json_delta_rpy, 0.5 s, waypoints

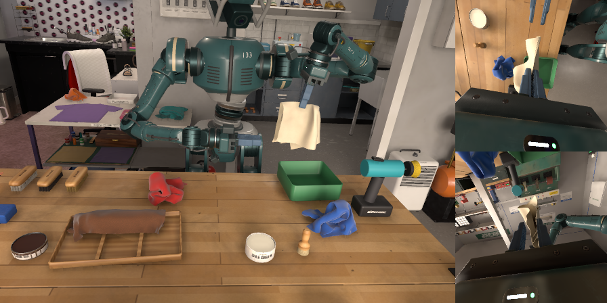R 432 84 214, 1 100 -1, -100 1 -1, 23. L 431 213 342, 1 -18 -98, -100 6 -2, 3. Base. Camera 1352 -60 604, -90 5 -43, 3 100 6

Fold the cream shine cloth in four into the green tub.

{"right": {"position": {"x": 13.5, "y": 42.9, "z": 13.9}, "rotation": {"roll": 0.1, "pitch": 0.0, "yaw": 2.8}}, "left": {"position": {"x": 0.0, "y": 0.0, "z": 0.1}, "grip": 0.04}, "base": {"forward": 0.0, "left": -0.2, "turn_left": 0.0}}
